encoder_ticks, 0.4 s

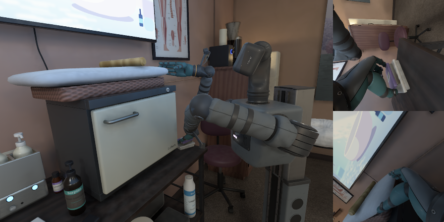R joints 48 74 33 136 64 -88 118, 340 -307 441, 86 50 3, 49 -85 19, 96, tips 15 -12 123, 21 106 124, 4 106 125, -13 107 122, -28 104 102. L joints 113 -16 -114 96 -24 1 74, 264 -304 43, 41 -63 -65, 84 55 0, 50, tips 15 -4 124, 14 -93 126, 6 -45 63, -10 -43 56, -22 -42 51. Torso joints 661. Camera 480 610 423, -13 -97 -22, -99 14 -6
2589,2889,2423,3594,2779,1042,3386,96,15,-12,123,21,106,124,4,106,125,-13,107,122,-28,104,102,3334,1867,749,3141,1772,2056,2885,50,15,-4,124,14,-93,126,6,-45,63,-10,-43,56,-22,-42,51,661

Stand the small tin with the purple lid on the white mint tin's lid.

2589,2889,2423,3594,2780,1042,3385,96,15,-12,123,21,106,124,4,106,125,-13,107,122,-28,104,102,3340,1869,752,3143,1774,2059,2887,51,15,-3,124,14,-94,126,6,-45,63,-11,-42,56,-21,-41,51,661
